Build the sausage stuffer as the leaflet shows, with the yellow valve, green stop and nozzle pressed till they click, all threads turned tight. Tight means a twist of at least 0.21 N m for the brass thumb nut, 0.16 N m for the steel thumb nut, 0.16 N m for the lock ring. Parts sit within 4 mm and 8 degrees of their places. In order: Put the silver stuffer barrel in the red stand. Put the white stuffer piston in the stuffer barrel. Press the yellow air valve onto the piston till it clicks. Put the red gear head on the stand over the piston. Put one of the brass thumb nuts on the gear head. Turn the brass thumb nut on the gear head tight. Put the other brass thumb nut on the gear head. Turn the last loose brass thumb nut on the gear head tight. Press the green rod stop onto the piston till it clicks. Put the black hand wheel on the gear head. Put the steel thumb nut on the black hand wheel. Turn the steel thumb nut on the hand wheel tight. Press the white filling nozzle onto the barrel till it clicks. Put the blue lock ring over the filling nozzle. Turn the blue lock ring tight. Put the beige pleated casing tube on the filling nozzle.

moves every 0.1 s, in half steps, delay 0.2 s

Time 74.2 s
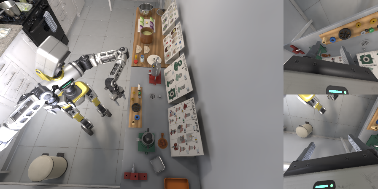C561 R381698325500600500594500534110e335662272 L465737358527594478564500577066e469686440

B563496436
B564496435
B562496436
L499500499 B558497440
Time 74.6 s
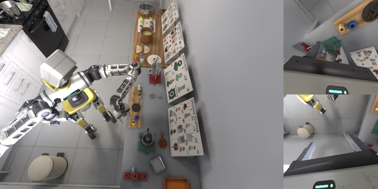C561 R388698299500600500599500514110e331662256 L477737314522594473578500562066e500686388

B552497446
B544498454
L500498503 B534499464
B523499476
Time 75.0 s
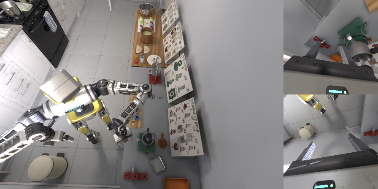C561 R389698279500600500600500498110e327662246 L479738279517594470587500549066e511686355

L500498506 B511500489
R500498503 L500498506
hold
hold
